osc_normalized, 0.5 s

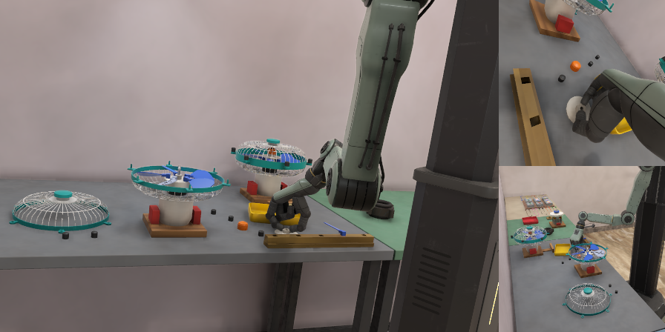R 446 -311 4, -8 -1 -100, 98 18 -8, 7, tips 22 37 129, 24 72 131, 8 54 76, -14 51 67. Base. Camera -369 885 466, 62 -76 -20, -75 -65 12

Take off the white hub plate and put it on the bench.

[0.000, 0.000, 0.000, 0.000, 0.000, 0.000, 0.83, -0.003, -0.045, 0.013, -0.005, 0.043, 0.017, 0.000, 0.000, 0.000, 0.000, 0.000, 0.000, 0.000, 0.000, 0.000]
